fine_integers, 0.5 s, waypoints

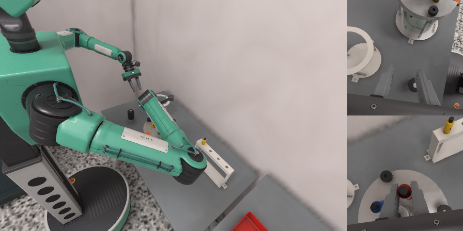R 538 -137 257, 60 -12 -79, -19 -98 0, 19. L 487 184 274, 12 -56 -82, -98 -21 -1, 36. Base. Camera 132 -666 895, 47 57 -67, 83 -54 12
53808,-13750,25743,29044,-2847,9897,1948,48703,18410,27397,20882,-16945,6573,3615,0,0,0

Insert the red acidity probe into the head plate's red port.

53807,-13782,21094,29088,-2843,9861,1168,48743,18412,27412,20891,-16950,6565,3615,3,1,3
